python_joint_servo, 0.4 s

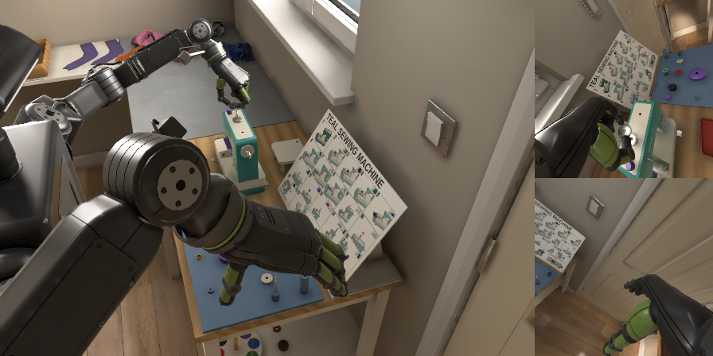R joints 8 117 32 111 -67 82 -146, 360 -334 511, 0 0 -100, 100 0 0, 96, tips 15 -12 123, 21 106 124, 4 106 125, -13 107 122, -28 104 102. L joints 53 67 -28 74 96 -86 -46, 492 463 259, -1 0 -100, -69 72 0, 12, tips 18 -28 107, 17 -65 108, 7 -45 63, -10 -43 56, -22 -41 51. Torso joints 425. Base. Camera 261 -632 930, 22 73 -64, 96 -30 -1
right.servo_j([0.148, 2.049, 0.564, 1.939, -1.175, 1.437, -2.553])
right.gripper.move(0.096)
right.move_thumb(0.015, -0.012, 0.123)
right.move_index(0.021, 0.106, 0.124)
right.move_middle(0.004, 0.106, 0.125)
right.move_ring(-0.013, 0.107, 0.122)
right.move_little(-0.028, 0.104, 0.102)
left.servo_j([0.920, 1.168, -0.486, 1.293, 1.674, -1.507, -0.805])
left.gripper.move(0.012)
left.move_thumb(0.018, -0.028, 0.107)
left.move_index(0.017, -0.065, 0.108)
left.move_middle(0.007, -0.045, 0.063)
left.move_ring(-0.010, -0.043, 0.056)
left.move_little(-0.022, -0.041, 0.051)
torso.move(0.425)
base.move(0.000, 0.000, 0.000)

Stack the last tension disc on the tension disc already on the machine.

right.servo_j([0.149, 2.049, 0.564, 1.939, -1.175, 1.438, -2.552])
left.servo_j([0.917, 1.145, -0.493, 1.234, 1.648, -1.481, -0.842])
left.gripper.move(0.000)
left.move_thumb(0.018, -0.041, 0.101)
left.move_index(0.019, -0.052, 0.102)
